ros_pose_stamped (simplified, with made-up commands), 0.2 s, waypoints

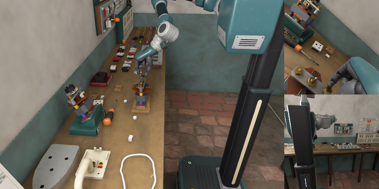R 431 8 945, 1 -1 -100, 100 4 1, 3, tips 15 34 124, 16 59 125, 7 45 63, -10 43 56, -22 41 51. Base. Camera 347 924 1375, 8 -86 -51, -100 -10 0
pose: {position: {x: 0.4309, y: 0.0083, z: 0.9447}, orientation: {x: 0.693, y: 0.721, z: 0.000, w: 0.006}}
gripper: {position: 0.0029}
thumb: {thumb_x: 0.0154, thumb_y: 0.0340, thumb_z: 0.1239}
index: {index_x: 0.0162, index_y: 0.0591, index_z: 0.1249}
middle: {middle_x: 0.0066, middle_y: 0.0447, middle_z: 0.0633}
ring: {ring_x: -0.0100, ring_y: 0.0432, ring_z: 0.0559}
little: {little_x: -0.0218, little_y: 0.0414, little_z: 0.0513}
base: {forward: 0.0000, left: 0.0000, turn_left: 0.000}

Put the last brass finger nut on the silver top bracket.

pose: {position: {x: 0.4309, y: 0.0086, z: 0.9396}, orientation: {x: 0.693, y: 0.721, z: 0.001, w: 0.006}}
gripper: {position: 0.0000}
thumb: {thumb_x: 0.0164, thumb_y: 0.0448, thumb_z: 0.1208}
index: {index_x: 0.0177, index_y: 0.0494, index_z: 0.1217}
middle: {middle_x: 0.0066, middle_y: 0.0447, middle_z: 0.0631}
ring: {ring_x: -0.0103, ring_y: 0.0427, ring_z: 0.0560}
little: {little_x: -0.0212, little_y: 0.0406, little_z: 0.0515}
